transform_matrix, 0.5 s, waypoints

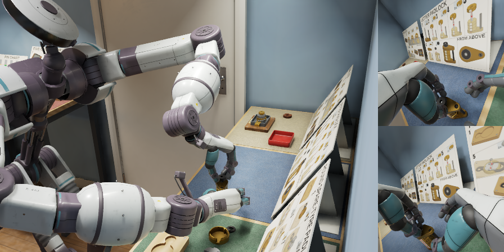R 748 67 66, -42 78 -46, 87 49 2, 54, tips 22 20 153, 30 95 155, 6 95 155. L 707 128 92, 2 4 -100, -42 -91 -5, 18, tips 21 -38 153, 33 -76 154, 8 -77 154. Camera 1203 -790 726, -51 76 -40, 84 54 -5
right matrix: -0.240 0.874 -0.423 0.748 0.392 0.486 0.781 0.067 0.888 0.022 -0.459 0.066; gripper: 0.054; thumb: 0.022 0.020 0.153; index: 0.030 0.095 0.155; middle: 0.006 0.095 0.155
left matrix: 0.906 -0.422 0.020 0.707 -0.423 -0.905 0.041 0.128 0.001 -0.045 -0.999 0.092; gripper: 0.018; thumb: 0.021 -0.038 0.153; index: 0.033 -0.076 0.154; middle: 0.008 -0.077 0.154

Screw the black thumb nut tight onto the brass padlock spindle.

right matrix: -0.241 0.873 -0.424 0.709 0.391 0.487 0.781 0.127 0.888 0.022 -0.459 0.035; thumb: 0.021 0.020 0.153; index: 0.030 0.096 0.155
left matrix: 0.906 -0.423 0.020 0.706 -0.423 -0.905 0.041 0.128 0.001 -0.045 -0.999 0.092; gripper: 0.003; thumb: 0.021 -0.052 0.149; index: 0.032 -0.069 0.152; middle: 0.008 -0.071 0.152
